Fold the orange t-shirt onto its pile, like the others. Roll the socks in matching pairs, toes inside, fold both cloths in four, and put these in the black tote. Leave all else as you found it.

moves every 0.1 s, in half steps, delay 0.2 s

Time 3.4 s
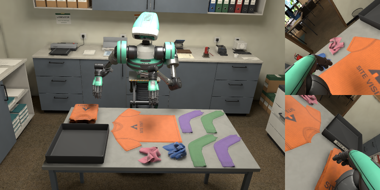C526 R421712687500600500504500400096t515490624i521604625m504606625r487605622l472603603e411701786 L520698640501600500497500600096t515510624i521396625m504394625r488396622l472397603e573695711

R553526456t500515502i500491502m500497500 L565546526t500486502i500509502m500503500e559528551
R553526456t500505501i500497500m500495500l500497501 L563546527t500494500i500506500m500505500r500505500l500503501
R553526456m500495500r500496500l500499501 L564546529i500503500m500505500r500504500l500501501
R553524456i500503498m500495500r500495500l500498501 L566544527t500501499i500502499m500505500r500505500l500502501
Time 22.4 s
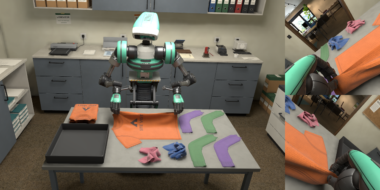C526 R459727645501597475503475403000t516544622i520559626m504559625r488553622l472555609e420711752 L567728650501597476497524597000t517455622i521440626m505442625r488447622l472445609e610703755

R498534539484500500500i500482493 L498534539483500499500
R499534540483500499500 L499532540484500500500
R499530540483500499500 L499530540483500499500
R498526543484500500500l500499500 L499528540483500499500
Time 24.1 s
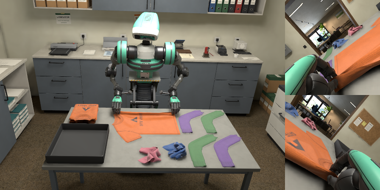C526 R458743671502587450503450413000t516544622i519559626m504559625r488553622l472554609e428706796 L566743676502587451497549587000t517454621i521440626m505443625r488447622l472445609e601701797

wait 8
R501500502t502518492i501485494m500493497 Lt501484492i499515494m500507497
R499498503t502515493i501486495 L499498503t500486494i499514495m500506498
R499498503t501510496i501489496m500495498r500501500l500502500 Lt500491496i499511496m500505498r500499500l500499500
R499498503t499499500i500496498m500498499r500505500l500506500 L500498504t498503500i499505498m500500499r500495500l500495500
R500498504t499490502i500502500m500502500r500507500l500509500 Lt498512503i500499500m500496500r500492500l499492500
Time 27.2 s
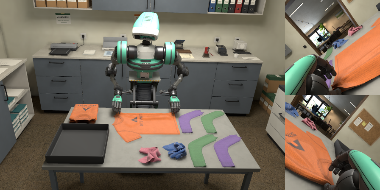C526 R458742672502587450503450413031t515524625i521570625m503570626r488571622l472572609e428705797 L566743677502587451497549587031t515476625i521430626m504430625r488430622l472428609e601700798

Rt500498500i500502500m501501500r500501500l500502500 Lt500502500i500498500m500498500r500498500l500498500
R498500501t500497500i500503500m501503500r500503500l500503500 L501498502t500503500i500497500m500497500r500497500l500497500
R499498503
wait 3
Rt500498500i500502500m500501500r500501500l501502500 Lt500502500i500498500m500498500r500498500l500498500
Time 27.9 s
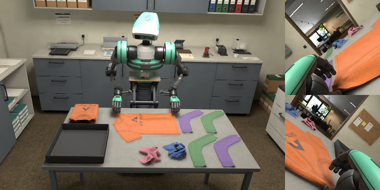C526 R458742673502587450503450413037t515521625i521573626m504573626r488574622l472575609e428705798 L566742677502587451497549587038t515479625i521427626m504426625r488426622l472425609e601700798

Rt500497500i500503500m500503500r500503500l501503500 L498498501t500503500i500497500m500497500r500497500l500497500
R499496503t500498500i500501500m500501500r500501500l500502500 L499496503t500502500i500498500m500499500r500498500
R499486506504500500500t501498500i500502500m500502500r500502500l500502500 L501486506504500500500t500502500i500498500m500499500r500498500l500498500
R496476509510500501500i500501500e463488490 L502476511510500501500m500499500
R495460515514500501500e452482487 L502462518514500501500
R495450519516500500500e453480489 L502450522514500501500
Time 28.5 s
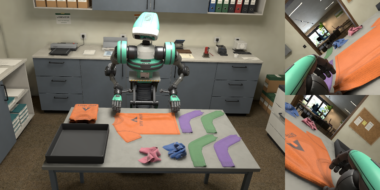C526 R458740674502588452503452412042t515519625i521575626m504576626r488576622l473578609e427705798 L566740678502588453497547588042t515482625i521424626m504425625r488424622l472422609e602699798

R495454519513500502500e464484491 L503454520513500502500
R498468515508500502500e477490493 L501468513510500501500
R500484507504500500500 L501484506
R499494503 L501494502
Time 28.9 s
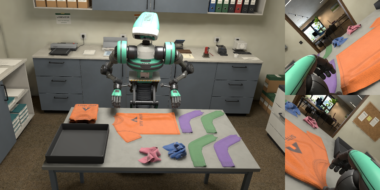C526 R457731678501592461503461408043t515518625i521576626m504576626r488577622l473578609e418701795 L567732683501592461497539592044t515482625i521424626m504424625r488423622l472422609e611693796

hold
hold
hold
hold
hold
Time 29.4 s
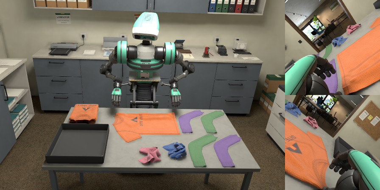C526 R457730679502593462503462407043t515518625i521576626m504576626r488577622l473578609e416700795 L567730683501593463497538593044t515482625i521424626m504424625r488423622l472422609e613692795

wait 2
R501488483506500501500 L500488484507500500500
R503476463512500500500 L501476467512500500500
R505468443519502500500 L500468446519502500500
R505468431523500500500 L499468433524502501500
R504474427524500501500 L502474426524500501500
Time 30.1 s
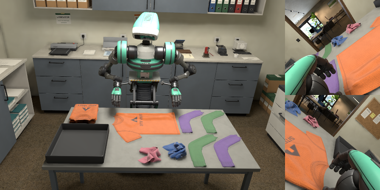C526 R457727674501595468503468405043t515518625i521576626m504576626r488577622l473578609e415703788 L567727679501595468497532595044t515482625i521424626m504424625r488423622l472422609e615693789

R504484427523500500500 L502484426522500501500
R504492427521500499500 L502490426520500502500
R503496425517500501500 L503494425517500501500
R504500422514500501500 L502500423514500501500
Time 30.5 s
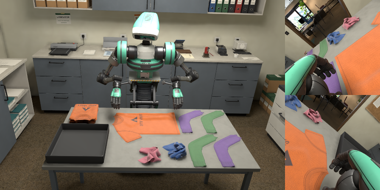C526 R458723659501599485503485401043t515518625i521576626m504576626r488577622l473578609e415709761 L567723664501599485497515599044t515482625i521424626m504424625r488423622l472422609e617697765

R504502422514500501500 L502502423514500501500
R503502440512500500500 L502502438513500502500
R501502460507500500500 L500502458507500500500
R502502480 L500500481
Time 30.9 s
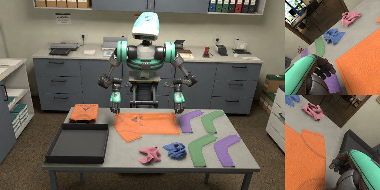C526 R458723643500600498503498400043t515518625i521576626m504576626r488577622l473578609e420708740 L568724648500600498497502600044t515482625i521424626m504424625r488423622l472422609e610700746

R500498496500500500500 L500498496500500500500
hold
hold
R502514485t500498500i500501500m500501500r500501500l500501500 L501512486t500501500i500499500m500499500r500499500l501499500
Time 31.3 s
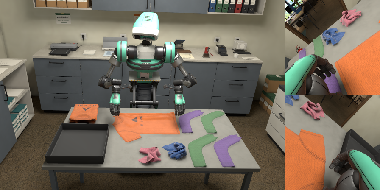C526 R459723640500600500503500400043t515518625i521576626m504576626r488577622l473578609e422707734 L568724644500600501497499600044t515482625i521424626m504424625r488423622l472422609e607700739

R507526470i500502500m500502500r500502500l500502500 L501526471t500502500i500498500m500498500r500498500l501498500
R512538458t500497500i500503500m500503500r500503500l500503500 L499540461t500503500i500497500m500497500r500497500l500497500
R510548454i500502500m500501500r500502500l500502500 L500548458i500498500m500498500r500498500l500498500
R508550463t500496500i500504500m500503500r500504500l500504500 L499548463t500504500i500497500m500497500r500497500l500497500
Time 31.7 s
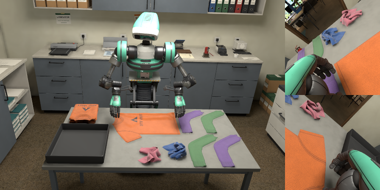C526 R460727635500600500503500400046t515516625i521577626m504578626r488578622l473580609e424707733 L568728640500600501497499600046t515483625i521422626m504422625r488422622l473420609e606700738

R507550472i500503500 L499548475l500497500
R504548483 L500548484r500498500
R502548492 L499548491
R501540497 L500540496
